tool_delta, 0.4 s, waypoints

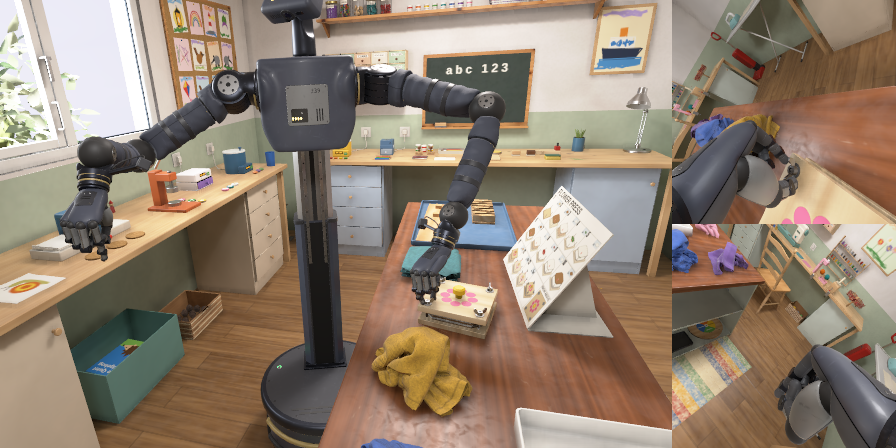R -502 335 805, -1 100 0, 6 0 -100, 0, tips 21 44 80, 17 48 125, 6 43 74, -10 40 66, -22 39 60. L 212 556 960, 10 98 -14, 85 -1 53, 10, tips 14 -29 124, 15 -64 125, 6 -43 74, -10 -40 66, -21 -39 59. Base. Camera 629, -2 34 94, 100 5 0

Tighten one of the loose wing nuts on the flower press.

R500500500t500500500i500500500m500500500r500499501l500500500 L489512456500501488493t500496500i500504500m500501499r500500500l500501500 B500500500
